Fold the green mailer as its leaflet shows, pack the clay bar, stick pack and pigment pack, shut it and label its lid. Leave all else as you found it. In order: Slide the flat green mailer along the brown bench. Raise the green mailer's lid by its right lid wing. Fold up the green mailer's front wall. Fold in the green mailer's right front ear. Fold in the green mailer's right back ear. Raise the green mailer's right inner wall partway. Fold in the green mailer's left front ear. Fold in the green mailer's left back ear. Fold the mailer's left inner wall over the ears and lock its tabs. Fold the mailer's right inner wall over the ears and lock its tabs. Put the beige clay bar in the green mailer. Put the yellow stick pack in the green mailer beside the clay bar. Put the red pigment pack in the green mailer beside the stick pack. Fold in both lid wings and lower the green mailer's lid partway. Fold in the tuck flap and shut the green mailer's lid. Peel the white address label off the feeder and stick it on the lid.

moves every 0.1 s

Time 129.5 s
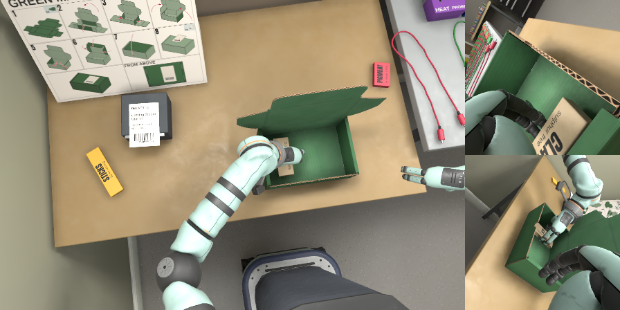C579 R605704278509598519402505520063t513501604i517577605m503577605e680682226 L534742296492598519401494487036t512486604i518438605m503437605e474692226

L499508498
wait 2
Lt500493499i500504499m501503499
Lt501500500i500501500m500501500
Lt500501500i500499500m500499500
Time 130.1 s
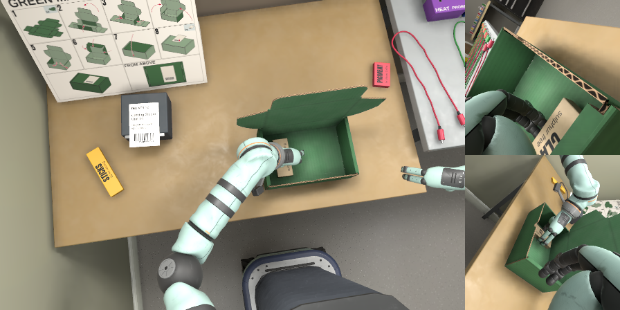C579 R605704278509598519402505520063t513501604i517577605m503577605e680682226 L534743296492598519401494486038t513488604i518437605m503437605e474693226

Lt500501500i500498500m500498500
Lt500501500i500497500m500497500
Lt500502500i500496500m500497500
Lt500504500i500493500m500495500
Lt500503500i500492500
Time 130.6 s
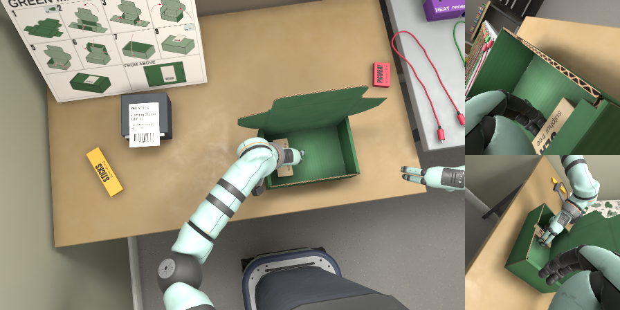C579 R605704278509598519402505520063t513501604i517577605m503577605e680682226 L534743296492598519401494486045t512491604i517433605m503432605e474693226

Lt500501500i500493500m500497500
Li501494500
hold
Li501497501
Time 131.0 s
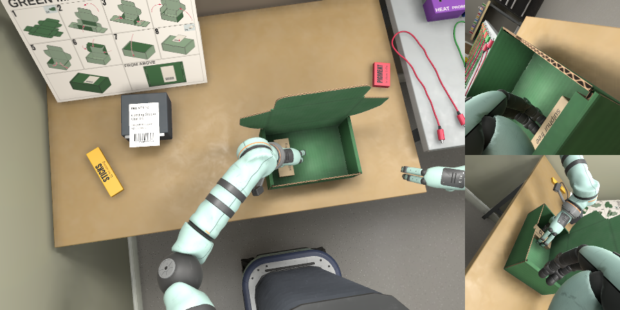C579 R605704278509598519402505520063t513501604i517577605m503577605e680682226 L534743296492598519401494486049t512491604i518428605m503431605e474693226

hold
hold
Li500499500
L499493499
L500481499
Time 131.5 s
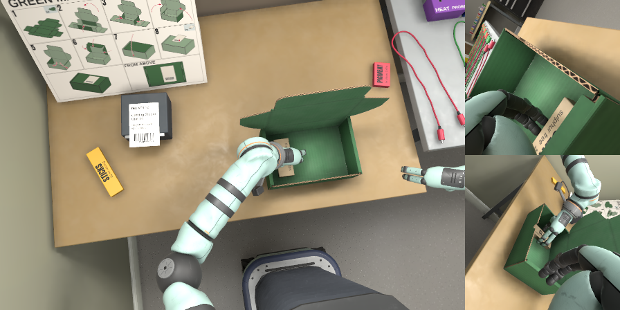C579 R605704278509598519402505520063t513501604i517577605m503577605e680682226 L534741296492598519401494486049t512491604i518428606m503431605e474693226

L500468499i500501500
L500458498i500502500
L493458496
L482465493501499500500i500502500
